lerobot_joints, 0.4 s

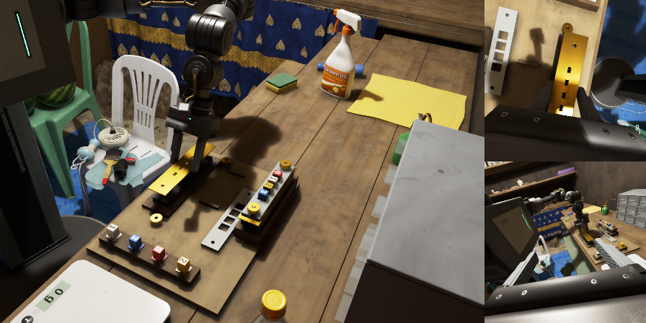R joints 31 61 11 127 -65 51 -98, 364 -262 332, -4 98 -20, 100 3 -2, 110. L joints 92 51 -96 120 -62 2 -97, 471 217 72, 9 -39 -91, -97 -23 0, 46. Torso joints 625. Camera 1031 -273 655, -49 62 -61, 76 65 5
{"right_j1.pos": 31.4, "right_j2.pos": 60.7, "right_j3.pos": 11.4, "right_j4.pos": 126.6, "right_j5.pos": -65.1, "right_j6.pos": 51.0, "right_j7.pos": -98.1, "right_grip.pos": 100, "left_j1.pos": 91.6, "left_j2.pos": 50.9, "left_j3.pos": -95.6, "left_j4.pos": 120.3, "left_j5.pos": -62.1, "left_j6.pos": 2.0, "left_j7.pos": -97.5, "left_grip.pos": 42, "t1.pos": 625.0}

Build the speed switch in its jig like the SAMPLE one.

{"right_j1.pos": 31.3, "right_j2.pos": 60.7, "right_j3.pos": 11.4, "right_j4.pos": 126.6, "right_j5.pos": -65.1, "right_j6.pos": 51.0, "right_j7.pos": -98.1, "right_grip.pos": 100, "left_j1.pos": 90.4, "left_j2.pos": 50.9, "left_j3.pos": -95.9, "left_j4.pos": 120.0, "left_j5.pos": -61.4, "left_j6.pos": 1.0, "left_j7.pos": -98.3, "left_grip.pos": 33, "t1.pos": 625.1}
